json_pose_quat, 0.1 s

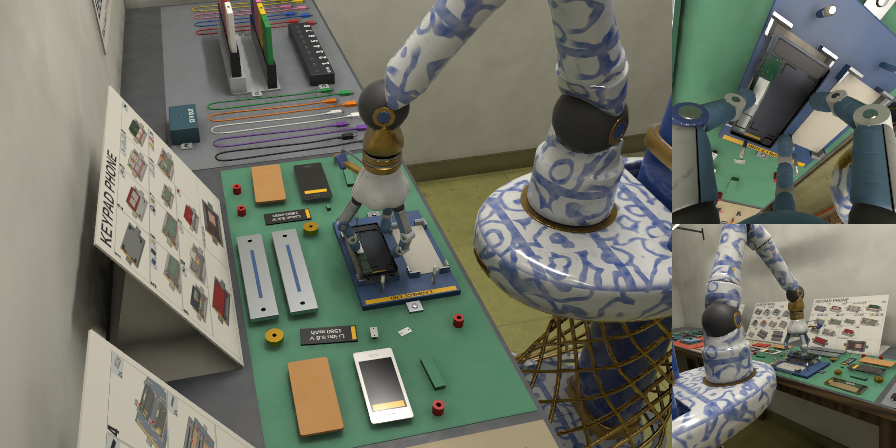R 394 -11 51, -1 -1 -100, -100 1 1, 59, tips 0 -40 146, 31 19 146, -31 19 146. Base. Camera 662 822 768, -18 -77 -62, -97 23 -1
{"arm": {"position": [0.394, -0.011, 0.051], "rotation": [0.005, 0.703, -0.711, 0.000], "gripper": 0.059, "thumb": [0.000, -0.040, 0.146], "index": [0.031, 0.019, 0.146], "middle": [-0.031, 0.019, 0.146]}, "base": [0.000, 0.000, 0.000]}

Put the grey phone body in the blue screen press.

{"arm": {"position": [0.396, -0.015, 0.048], "rotation": [0.004, 0.702, -0.712, 0.000], "gripper": 0.044, "thumb": [0.000, -0.035, 0.145], "index": [0.029, 0.017, 0.145], "middle": [-0.029, 0.017, 0.145]}}
